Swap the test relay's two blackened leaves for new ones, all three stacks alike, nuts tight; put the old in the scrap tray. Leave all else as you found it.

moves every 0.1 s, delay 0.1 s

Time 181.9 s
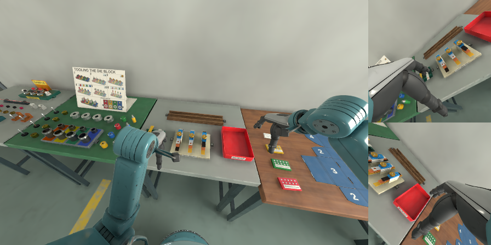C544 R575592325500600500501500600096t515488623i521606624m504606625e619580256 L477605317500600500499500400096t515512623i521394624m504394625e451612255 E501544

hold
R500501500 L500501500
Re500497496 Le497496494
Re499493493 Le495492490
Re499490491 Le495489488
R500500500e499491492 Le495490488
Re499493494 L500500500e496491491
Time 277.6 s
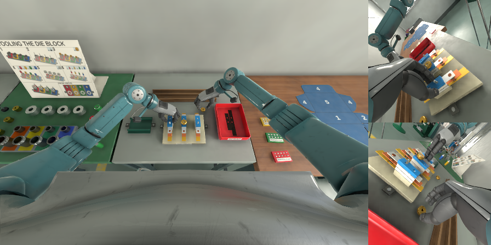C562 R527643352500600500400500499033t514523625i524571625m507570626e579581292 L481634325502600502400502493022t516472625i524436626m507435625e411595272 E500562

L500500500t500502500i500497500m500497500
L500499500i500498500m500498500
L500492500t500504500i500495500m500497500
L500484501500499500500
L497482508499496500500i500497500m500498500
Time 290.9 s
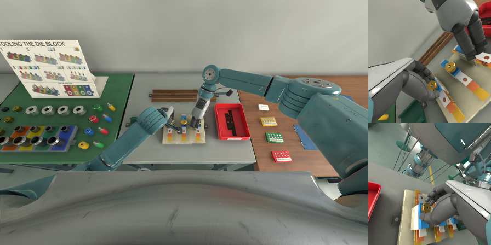C562 R516632322500600500446500416031t516524625i524570625m507570625e579565302 L482632322501600500498500400030t515476625i524431625m506430625e426607255 E500562

L500500500500479501500t500495500i500505500m500505500
L500501500500495501500t500498500i500501500m500501500
L500501500500515501500t502487496i499506498m500506497
Rt500503500i500497500m500497500 L500501500500531500500t503476491i498511496m500510495e464495505
R500500500500501500500t500505500i500495500m500495500 L500500500500544500500t504469487i498515495m500514494
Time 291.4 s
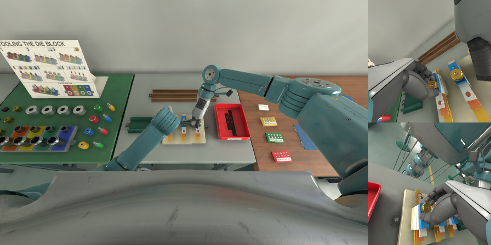C562 R516632322500600500446500416031t516524625i524570625m507570625e579565302 L482632322500600500522500403022t515471625i524435626m506434625e434609253 E500562

R500500500500502500500t500505500m500495500 L500500501500552500500t503470488
Rt499500500i500495500m500494500 L500500501500556499500m499514495
R500501500500503500500i500495500m500494500 L501500500499557499500
R500501500500514500500t500502500i500499500m500499500e513499496 L501500500499556499500
R500501501500529500500t501515496i499496498m499496497 L501500500499556499500
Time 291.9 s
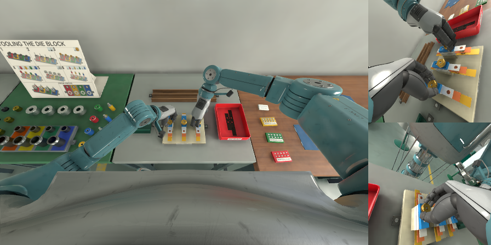C562 R516632322500600500443500418024t515525625i524564626m507564626e580565302 L482632322499600500435499424019t516470624i524436625m506436625e408599262 E500562

R501501501500541500500t502526492i498491497m499491495 L501500500499556499500
R501500500500548501500t503533487i498486495m499486493e540499482 L501500500500555499500
R500500500501548501500t504530488 L501500500500552499500
R500500500500545500500t504530488i497485495m499485494 L501500500499549500500
R500500500500544500500e521504483 L501500500499548501500
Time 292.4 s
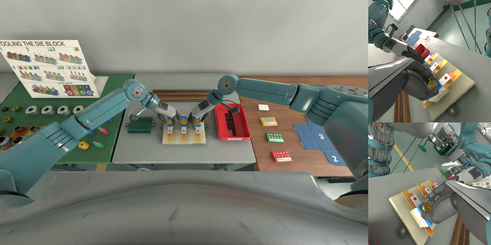C562 R517632322501600501403501476019t514530624i525563625m506563625e597564295 L481632322500600501401500516018t516470624i524436625m505436625e406585281 E500562

R499500499500543501500e515523475 L501500499500548500500
R499500499500544501500e507541467 L501500499500548500500
R499500500500548500500e497548466 L501500499500552501500t500470488i497514495
R500500501500552500500 L501500498500555501500e544479525
R500500501500554500500 L501500498500557501500e541469525
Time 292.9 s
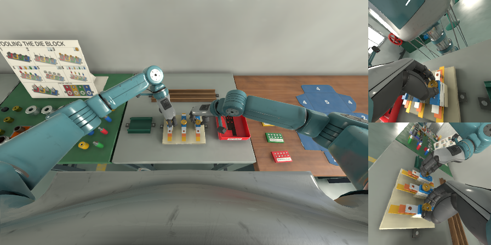C562 R516632321501600500417501555019t513529624i523563625m505563625e603578281 L481632322501600501451500587018t517470624i524436625m505437625e424578295 E500562

R500500501501553500500 L501500499500557501500e538466522
R500500501501553500500 L500500499500557502500e534473515
R500500501500551499500t504520494i499490497m500490496 L500499499500554502500t499480493i499510497m501507497e528480509
R501500501500545499500t501505499i500498499m500497499 L500499499500548501500t499495499i500502500m500502500
R501500500500535499500t501499500i500501500m500501500 L499499500500537501500t499501500i500499500m500499500e512487503
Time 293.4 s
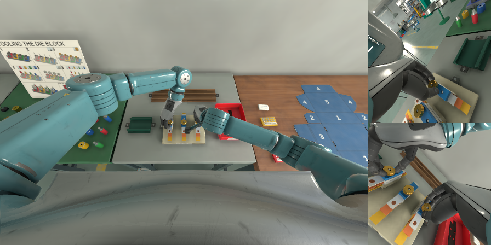C562 R516632322499600500498500600019t512529624i523563625m505563625e586595274 L482632322500600500550499587019t517470624i523436625m505437625e442563305 E500562

R501500499500519499500t501499500i499502500m500501500 L499500500500520501500t499501500i500499500m500498500
Rt502499500i499502500m500502500 Lt498501500i500498500m500497500
Rt502498500i499503500m500502500 Lt498502500i500497500m500498500
R499500500t502496500i500505500m500505500 Lt497505500i500496500m500495500
Rt502496500i500505500m500504500 Lt497505499m501496500
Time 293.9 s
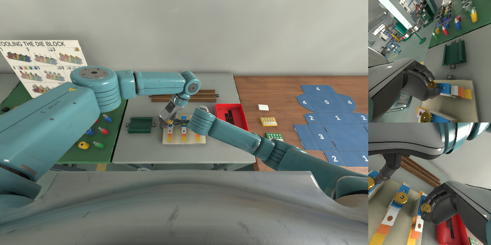C562 R517632322500600500530500595025t513526624i523566625m505566626e577599272 L481632322500600500576500565024t518473625i524433625m505434625e445560306 E500562

Rt501498500i501502500m501502500 Lt498503499m501498500
Rt501500500 Lt499500500
hold
hold
hold
R499493500 L500493500
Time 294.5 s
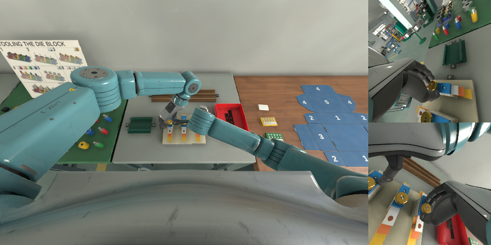C562 R516632322500600500530500595031t515524624i524570625m506569626e576599273 L482632322500600500576500565031t515477625i524431625m506431625e445560306 E500562

R500485500t500498500i500503500m500503500 L500484500t500502500i500497500m500497500e496487505
R503477499500498500500t500492500i500508500m500509500 L497476499500498500500t500508500i500492500m500491500e492480507
R507473498500494500500t500487500i500514500m500514500 L493473497500493500500t500513500i500487500m500486500e486476507
R517476494500483500500t501483500i500517500m500517500 L483477493500483500500t500517500i500484500m500484500e472481504
R529483490499471500500 L472483489499471500500i500488500m500488500e456490500
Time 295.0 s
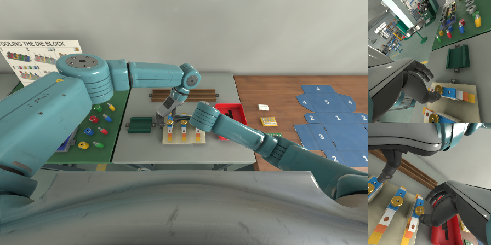C562 R517623321500600501526500597046t515517624i524577625m506578626e578597275 L480623321500600501573500568045t515483625i524423625m506422625e441553308 E500562

R537485487499463500500 L463485486499463499500e442495494
R541484484500458500500t500497500 L459484484500458500500e433495487
R542484483500457500500 L458484483500457500500i500499500e431494479
R539485484499460500500 L461486484499460500500e437494474
R530488489499470500500 L470489489499470500500
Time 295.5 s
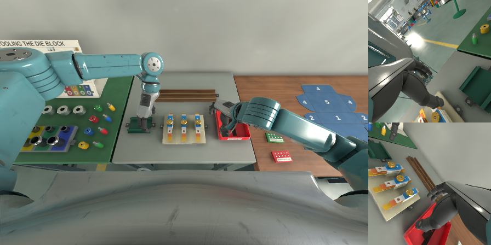C562 R537614314501600500459500591070t515504624i524589625m507589626e614578266 L461614313500600501514499599070t515496625i524411626m506411625e410548303 E500562

R519493493500481501500 L481493493499481500500
R510497498500491501500 L491497497499491500500
R504499500 L497500499
hold
L500500500500500500500
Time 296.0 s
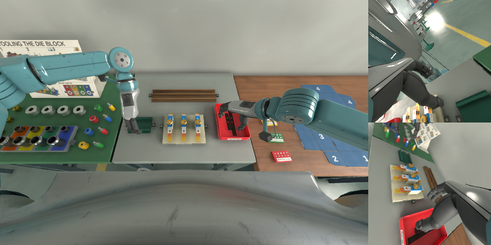C562 R546610311500600500432500574070t515504624i524589625m506589626e627563258 L452610310500600500482500598070t515496625i524411626m506411625e396547295 E500562

L500500500
hold
hold
hold
hold
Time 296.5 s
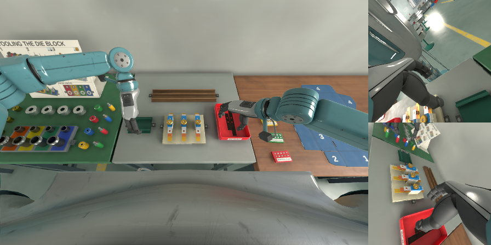C562 R546610311500600500433500574070t515504624i524589625m506589626e627563258 L452610310500600500482500598070t515496625i524411626m506411625e396547295 E500562

hold
hold
hold
hold
hold
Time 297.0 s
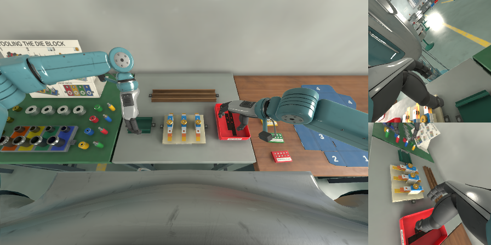C562 R546610311500600500433500574070t515504624i524589625m506589626e627563258 L452610310500600500482500598070t515496625i524411626m506411625e396547295 E500562

done
